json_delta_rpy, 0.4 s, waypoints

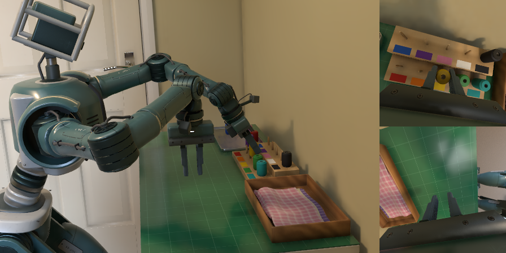R 380 -260 133, 0 0 -100, -100 1 0, 24. L 614 75 68, 50 0 -87, 1 -100 0, 28. Base. Camera 262 -1543 582, 9 96 -25, 99 -11 -6

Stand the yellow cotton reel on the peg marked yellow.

{"right": {"position": {"x": 0.2, "y": 0.3, "z": 0.0}}, "left": {"position": {"x": -0.1, "y": 0.0, "z": -3.4}, "rotation": {"roll": 0.0, "pitch": -0.1, "yaw": 0.0}, "grip": 0.00}}
